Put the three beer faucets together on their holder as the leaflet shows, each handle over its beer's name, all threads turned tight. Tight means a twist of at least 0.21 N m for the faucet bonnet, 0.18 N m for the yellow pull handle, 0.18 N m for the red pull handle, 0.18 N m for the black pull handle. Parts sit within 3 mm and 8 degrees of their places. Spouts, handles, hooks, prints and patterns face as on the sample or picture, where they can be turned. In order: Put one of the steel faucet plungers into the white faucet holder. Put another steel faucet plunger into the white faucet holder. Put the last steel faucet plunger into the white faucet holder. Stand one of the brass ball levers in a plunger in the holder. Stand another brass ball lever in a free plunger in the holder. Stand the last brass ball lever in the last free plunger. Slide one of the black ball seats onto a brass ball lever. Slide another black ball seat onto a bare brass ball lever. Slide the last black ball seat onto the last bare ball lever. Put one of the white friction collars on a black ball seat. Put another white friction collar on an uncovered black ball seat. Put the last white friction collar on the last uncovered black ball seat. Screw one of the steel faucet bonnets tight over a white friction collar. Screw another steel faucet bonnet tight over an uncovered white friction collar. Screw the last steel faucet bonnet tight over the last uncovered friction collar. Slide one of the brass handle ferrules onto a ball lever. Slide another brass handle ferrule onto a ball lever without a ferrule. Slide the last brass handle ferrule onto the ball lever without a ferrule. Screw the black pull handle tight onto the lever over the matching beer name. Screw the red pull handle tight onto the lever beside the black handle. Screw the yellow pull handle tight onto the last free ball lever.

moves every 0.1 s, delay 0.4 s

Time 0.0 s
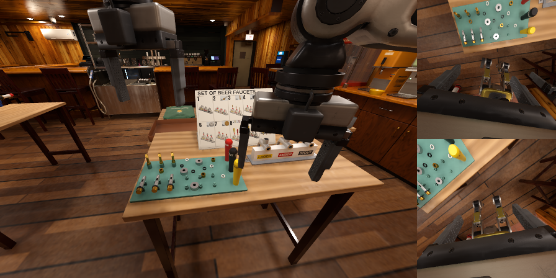C531 R531544294500600500597500474110e596500264 L474519313500600500597500474110e412482280 E515531

hold
R500497500 L500497500
R500490500e500491500 L500490500e500491500
R500482500e500482500 L500482500e500482500
R500477500e500478500 L500477500e500478500
R500475500e499478500 L500475500e501478500
R500477500e499478500 L500477500e501479500
R500481500e500480500 L500481500e500480500
R500488500e501483501 L500488500e498482500
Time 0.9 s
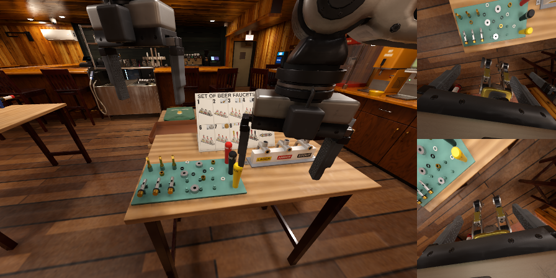C531 R531544294500600500597500474110e596501264 L474518314500600500597500474110e412483280 E515531

hold
hold
hold
hold
hold
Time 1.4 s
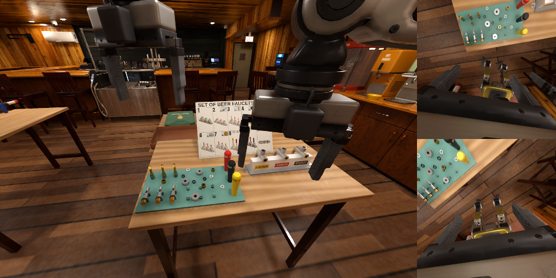C531 R531544294500600500597500474110e596501265 L474519313500600500597500474110e412482280 E515531

B500500499
B500500493
B500500483
B500500472
B500500463
R501500500 L501500500 B500500455
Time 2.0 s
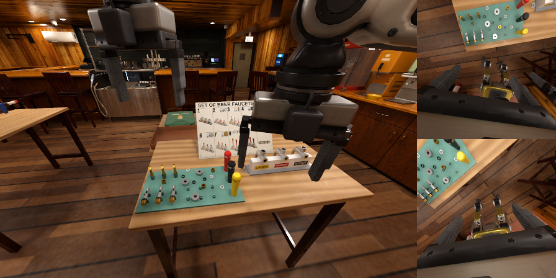C531 R531544294500600500597500474110e596500265 L474519314500600500597500474110e412482280 E515531

B500500447
B500500439
R501500499 L501500500 B500500433
B500500429
B500500425
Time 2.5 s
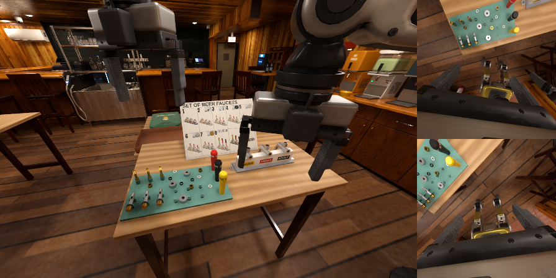C531 R531544294500600500597500474110e596500264 L474519314500600500597500474110e412482280 E515531

B500500422
B500500421
B500500422
B500500423
B500500425
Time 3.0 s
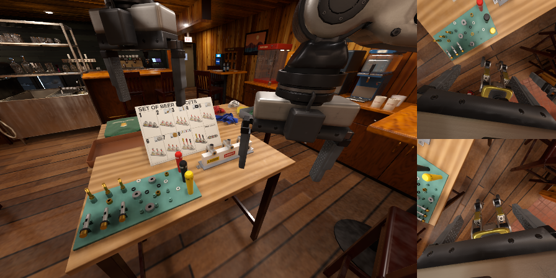C531 R531544294500600500597500474110e596500264 L474519314500600500597500474110e413482280 E515531

B500500430
B500500435
B500500441
B500500449
B500500457
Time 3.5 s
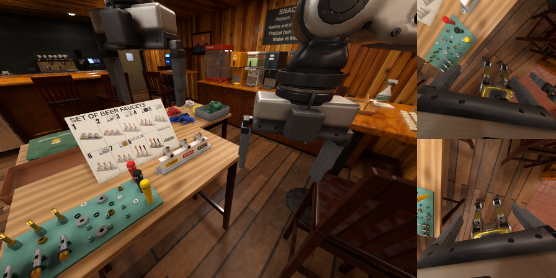C531 R531544294500600500597500474110e596500264 L474519314500600500597500474110e413482280 E515531

B500500466
R499500500 B500500475
L499500500 B500500485
R499500501 B501500494
B508500500
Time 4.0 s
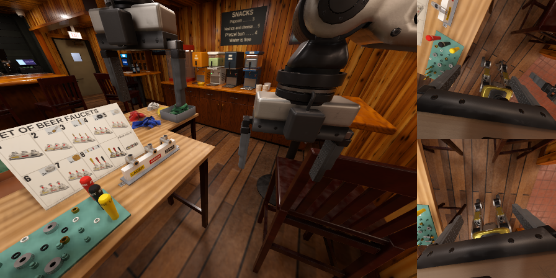C531 R531544294500600500597500474110e596500264 L474519314500600500597500474110e412482280 E515531

L499500500 B521500501
B535500500
B546500500
B554500501
B559500501
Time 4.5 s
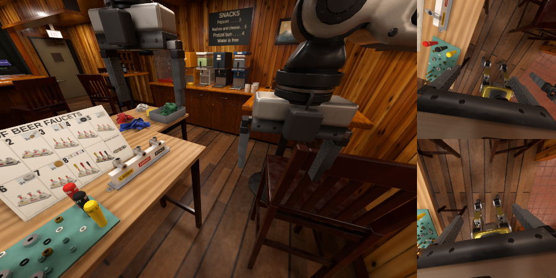C531 R531544294500600500597500474110e596500265 L474519314500600500597500474110e413482280 E515531

B560500500
B558500500
B553500501
B544500501
B533500500
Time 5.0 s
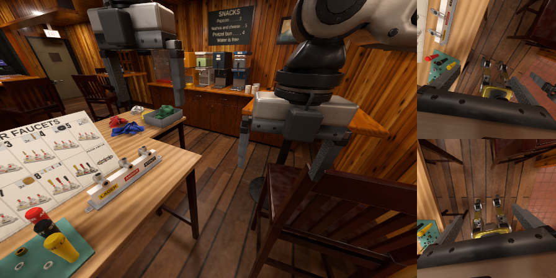C531 R531544294500600500597500474110e597500268 L473519313500600500597500474110e413482283 E515531

B520500500
hold
B500500500
B500500500
B502500500
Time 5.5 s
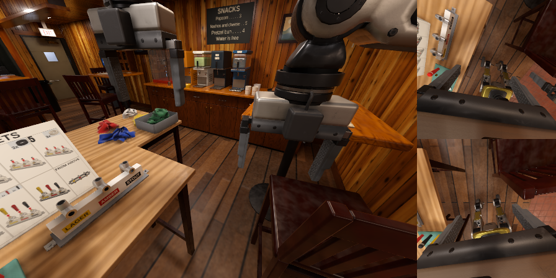C531 R531545294500600500597500474110e596500264 L473519313500600500597500474110e412482279 E515531

B504500500
B505500500
B506500500
B506500500
B507500500
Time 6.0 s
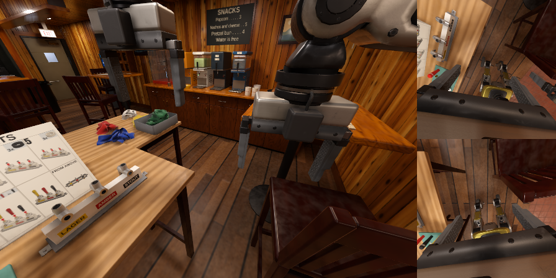C531 R531544294500600500597500474110e596500265 L474519313500600500597500474110e412482280 E515531

B508500500
B508500500
B508500500
B509500500
B510500500
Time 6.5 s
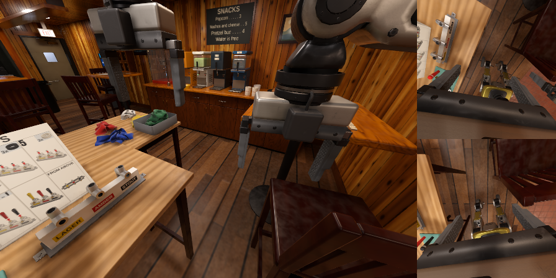C531 R531544294500600500597500474110e596500265 L473519313500600500597500474110e412482280 E515531

B510500500
B510500500
B510500500
B510500500
B511500500
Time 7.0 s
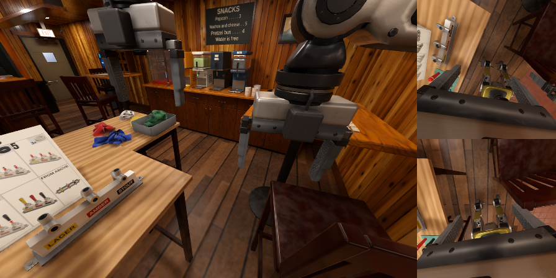C531 R531544294500600500597500474110e596500265 L473519313500600500597500474110e412482280 E515531

B511500500
B510500501
B510500501
B510500500
B510500500
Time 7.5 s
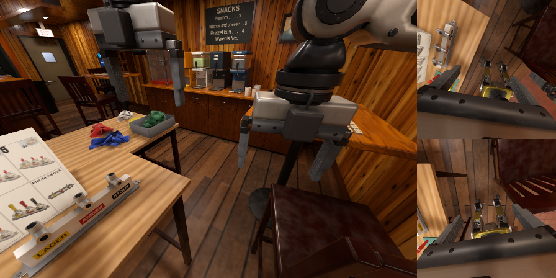C531 R531544294500600500597500474110e596500265 L473519313500600500597500474110e412482280 E515531

R500500500 B509500500
B509500500
B508500500
B508500500
B507500500
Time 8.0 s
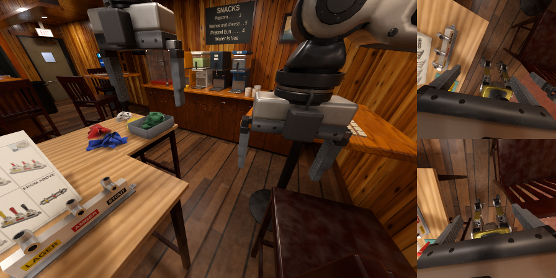C531 R531544294500600500597500474110e596500264 L473519313500600500597500474110e412482280 E515531

B506500500
B505500500
B505500500
B504500500
B503500500
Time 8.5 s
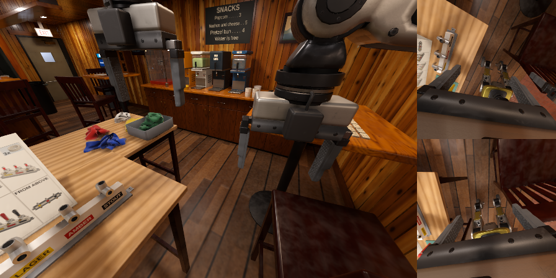C531 R531544294500600500597500474110e596500264 L473519313500600500597500474110e412482280 E515531

hold
hold
hold
hold
hold
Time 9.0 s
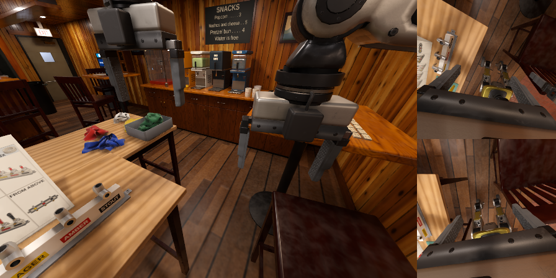C531 R531544294500600500597500474110e596500264 L473519313500600500597500474110e412482280 E515531

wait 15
B500500502
B500500510
B500500521
L499500500 B500500532
R499500500 B500500542
L499500500 B500500551
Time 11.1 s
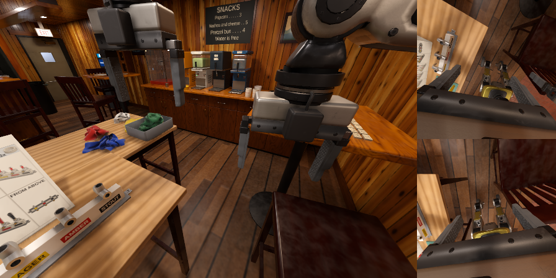C531 R531544294500600500597500474110e596500264 L473519313500600500597500474110e412482280 E515531

R499500500 B500500558
B500500565
B500500571
L499500499 B500500575
B500500577
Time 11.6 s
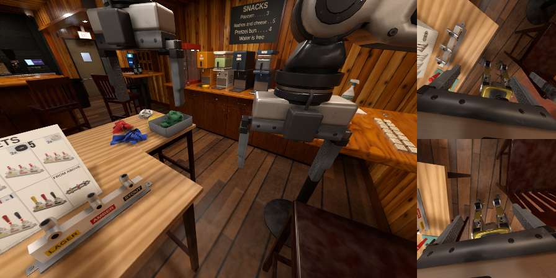C531 R531544294500600500597500474110e597500262 L473519313500600500597500474110e413482282 E515531

B500500577
B500500576
R500500500 B500500574
B500500570
B500500565
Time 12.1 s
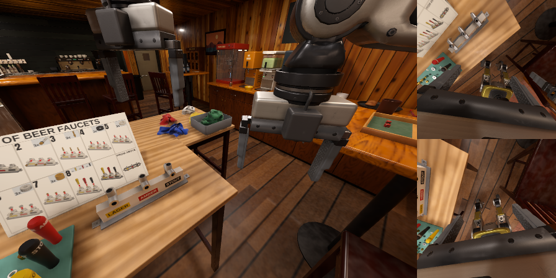C531 R531544294500600500597500474110e597500262 L473519313500600500597500474110e414482282 E515531

B500500558
L501500500 B500500550
B500500541
R501500500 B500500532
B500500521
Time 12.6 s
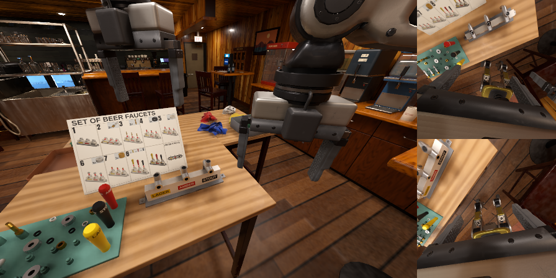C531 R531544294500600500597500474110e595500265 L473519313500600500597500474110e412482279 E515531

L501500501 B500500510
R501500500 B502500509
L501500500 B507500522
B512500540
B515501550
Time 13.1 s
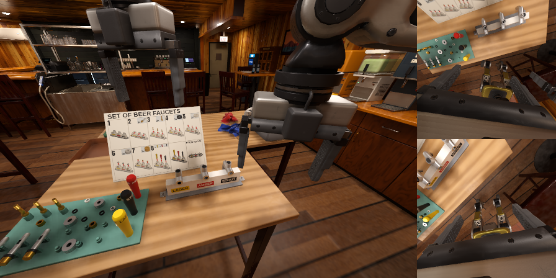C531 R531544294500600500597500474110e596500264 L473519313500600500597500474110e412482280 E515531

B515501549
R499500500 L499500500 B511500537
R500500499 B505500519
L501499498
hold
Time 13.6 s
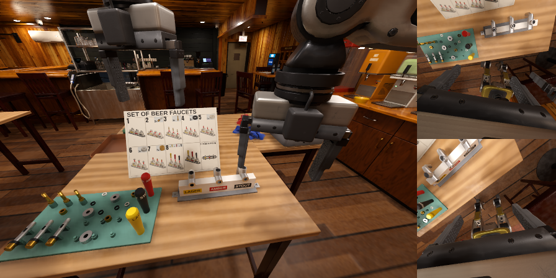C531 R531544294500600500597500474110e596500262 L473519313500600500597500474110e413482280 E515531

L501500500
hold
hold
hold
E501500
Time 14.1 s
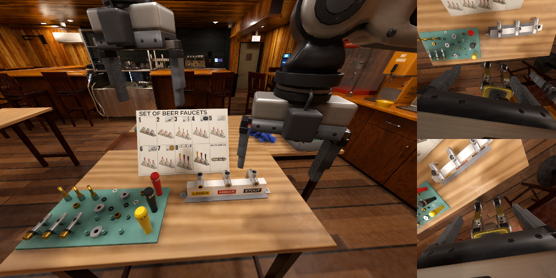C531 R531544294500600500597500474110e596500265 L473519313500600500597500474110e412482280 E515531

E514508
E539522
E563536
E573542
E560535
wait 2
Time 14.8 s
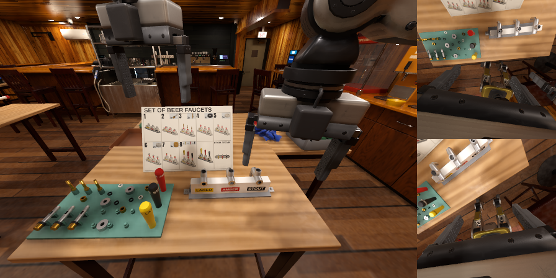C533 R535544293500600500595500469110e598499259 L479518315500600500595500469110e415481285 E518533

hold
hold
hold
hold
hold
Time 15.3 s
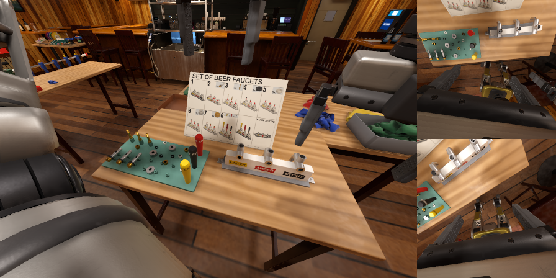C542 R552540282500600500583500444110e603495233 L504514319500600500583500444110e435477308 E534542

R507500496 L494506501500499500497e494507505
R516500493 L487514502500499500490e487515510
R523500489 L479523503500498500500e478520510
R528500486 L472530504499497500492e471526509
R530500486 L467534504499496501500e468531507
R531500486 L466536505500496501492e467536506
R531500486 L466537505500496500500
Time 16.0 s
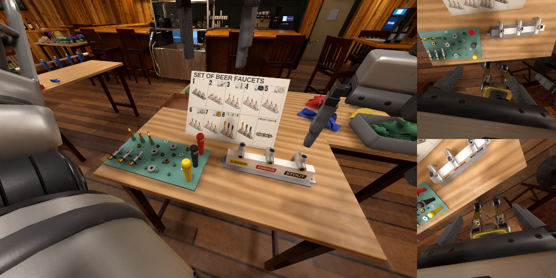C542 R555540281500600500582500443110e605496230 L502517320500600500583500444100e433480310 E534542

R531500485 L465537505499496500492
R530500485 L465537504499496501500
R530500486 L465537505499497501492
R531500486 L465537505500497501500
R531500486 L465537505500496501492
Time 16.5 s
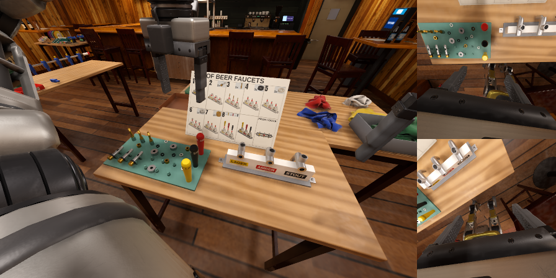C542 R572540273500600500582500443110e613501216 L484536322500600499587500450084e415498313 E534542

R531500485 L466537505499496501500
R531500486 L465537505499496501492e480545475
R530500486 L465537505500496501500e480537468
R528500486 L465537504500496501492e481526464
R521500490e500503486 L465536505500496500500e484516462
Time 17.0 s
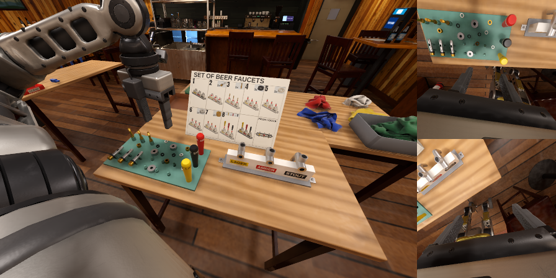C542 R589540265500600500582500443110e618507203 L465557325500600498590500456060e399525308 E534542

R513500494 L465536505500496500492e485507462
R507500497 L465537505500496501500e487497466
R504500498 L466537505500496501493
R503500499 L469534505500497501500
L473531504500497500500
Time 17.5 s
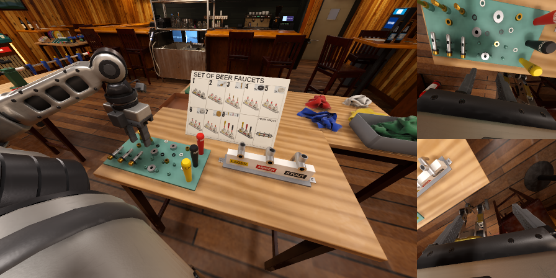C542 R604540257499600500582500443110e619511192 L446577328499600497593499463044e389543291 E534542

L482522502
L491514501500499500500
L497508501
L500504501
hold
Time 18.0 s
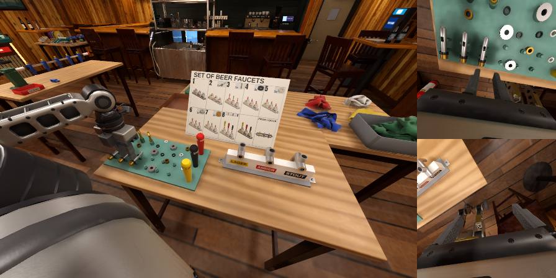C542 R606540256500600500582500443110e619512191 L428597330499600496595500469029e384543276 E534542

L500501500
hold
hold
hold
L500506499
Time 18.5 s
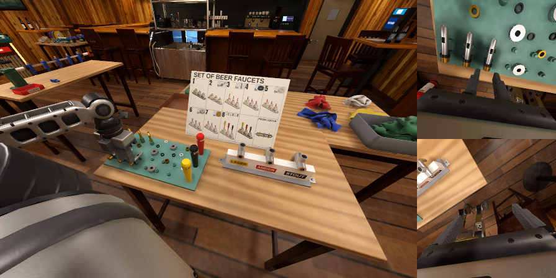C542 R606540256500600500582500443110e619512191 L426601331499600496595500470029e384543275 E534542

L500511498e501503500
L500513498e500502499
L500513500e501501502
L499510500
L500505500
L500502500
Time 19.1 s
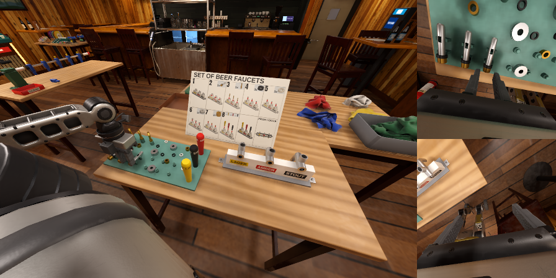C542 R606540256500600500582500443110e619512191 L426604330499600496595500470029e384543274 E534542

hold
L500500500
hold
L500500500500500500471
hold
hold
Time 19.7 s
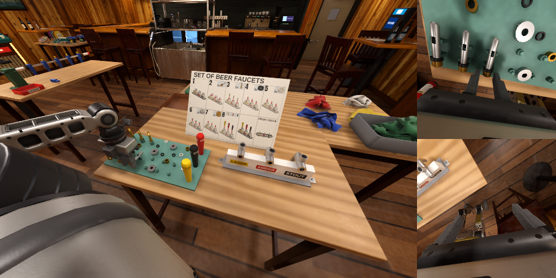C542 R606540256500600500582500443110e619512191 L426608330499600496595500470029e384543275 E534542

hold
L500499500
L500492500
L502484499
L515479496
L528477493e503500513
L538475492e505498522
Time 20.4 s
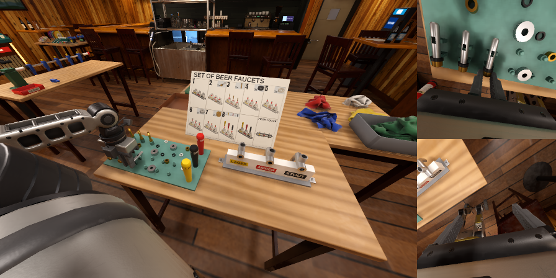C542 R606540256500600500582500443110e619512191 L426608330499600496595500470017e384543275 E534542

L542475491e507495528
L543475490
L544475489
L545476489
L545477490501499499500
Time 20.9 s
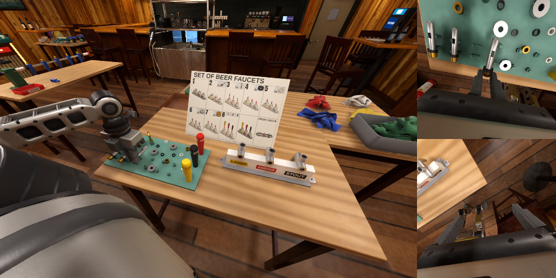C542 R606540256500600500582500443110e619512191 L436597328499600496595500470017e385542280 E534542

L546480490
L547482489
L548485488
L548487489
L549490489e549472533
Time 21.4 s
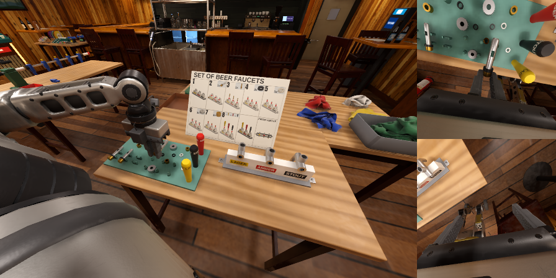C542 R606540256500600500582500443110e619512191 L461583322499600497596500471017e393534300 E534542

L550492489e552472528
L550494489e554477523
L550496489e555482518
L550498489501500499500
L550499489
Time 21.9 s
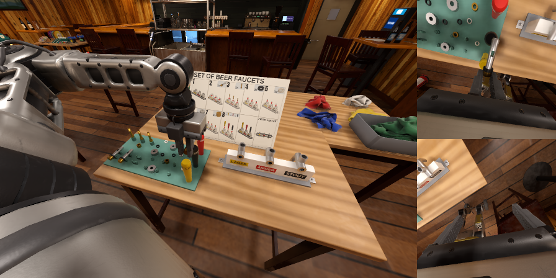C542 R606540256500600500582500443110e620512191 L487575315499600497596500471017e416520322 E534542

L550500488
L551501488500499499500
L550501489e553495496
L550500489e551495492
L550500489501500499500
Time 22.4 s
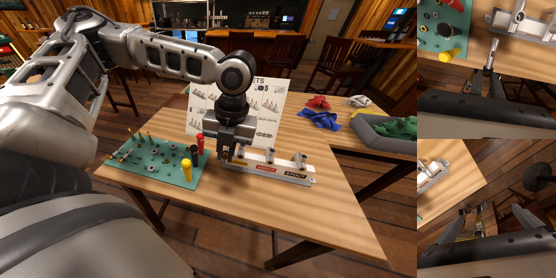C542 R606540256500600500582500443110e619512191 L514573309499600498596501471017e447510331 E534542

L550501489
L550501490
L549501490
L546501490
L541502492501500499500e535504478
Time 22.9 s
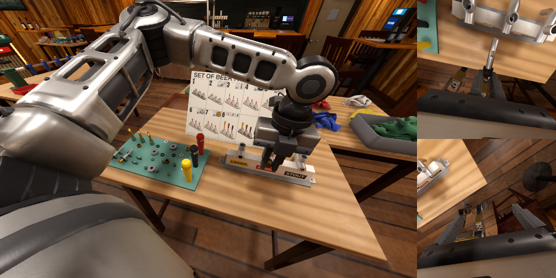C542 R606540256500600500582500443110e619512191 L542574302499600498596500472017e476508329 E534542

L528503495
L514504498
L505504501
L501503502
L500502501
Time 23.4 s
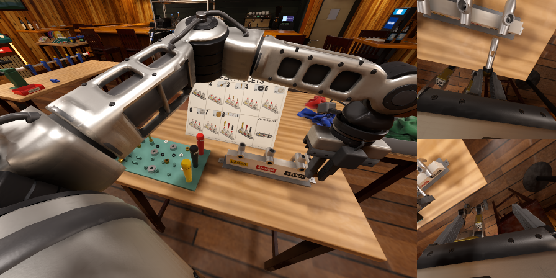C542 R606540256500600500582500443110e619512191 L568575296499600498596500472017e500512318 E534542

hold
L500501500
hold
hold
hold
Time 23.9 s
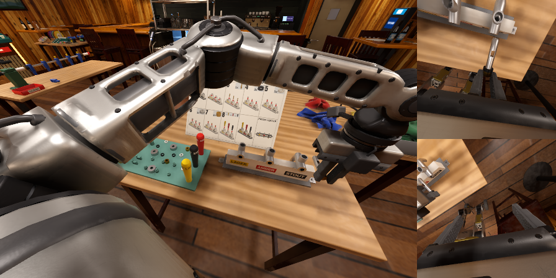C542 R606540256500600500582500443110e619512191 L572577295500600499596500472017e503513316 E534542

L499508500500500499500
L499518499500500498500
L500526499500500498500
L500531500500500497500
L499531500500500497500
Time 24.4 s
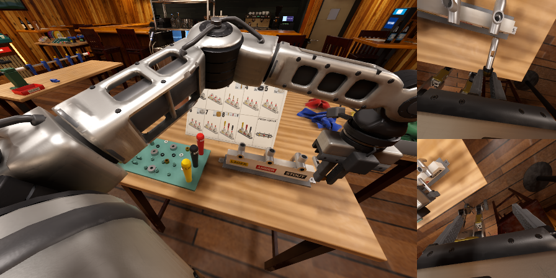C542 R606540256500600500582500443110e619512191 L572577295500600499596500472017e503513316 E534542

L499527501500500497500e499510503
L501517504
L502507507
L502502508
L502500508
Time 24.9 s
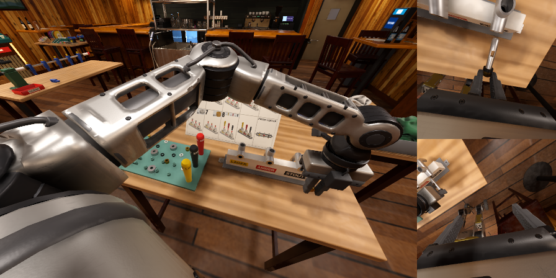C542 R606540256500600500582500443110e619512191 L572592295505600499596495472017e502520318 E534542

L503500510
L504500513
L504500516
L505500519
L506500520
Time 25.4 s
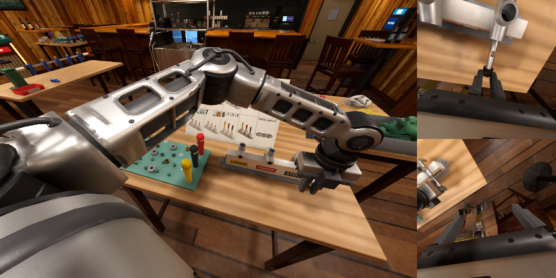C542 R606540256500600500582500443110e620512191 L573596299506600499596494472017e502523319 E534542

L505500518
L505501522
L504502522
L500502506501500499500
hold
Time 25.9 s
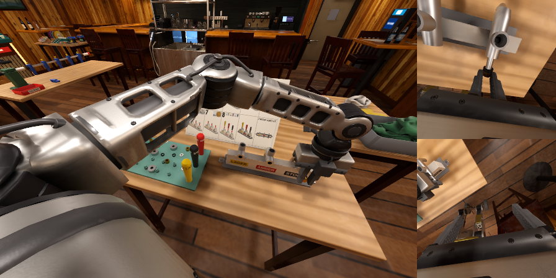C542 R606540256500600500582500443110e620512191 L575596306504600496596495472017e503525319 E534542

hold
hold
L499501502
L499501503
L499501503
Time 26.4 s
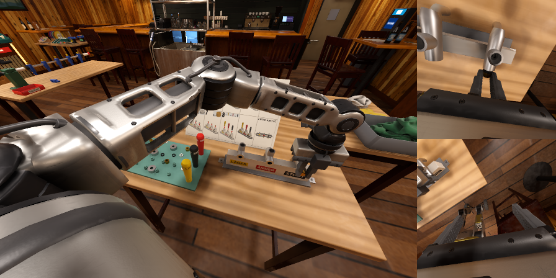C542 R606540256500600500582500443110e620512191 L576596311507600498596493472017e502526319 E534542

hold
hold
L499501502
L499501501501500501512
hold
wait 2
